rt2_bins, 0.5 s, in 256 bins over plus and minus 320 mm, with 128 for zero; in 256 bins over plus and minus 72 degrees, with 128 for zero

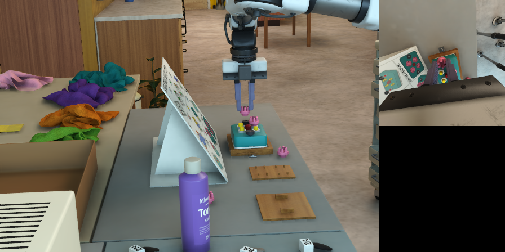R 508 -354 91, 0 -1 -100, -96 28 0, 20. Base. Camera 1008 1079 497, -23 -93 -29, -97 25 -4

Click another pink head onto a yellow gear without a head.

0 137 142 126 128 128 133 229 128 128 128
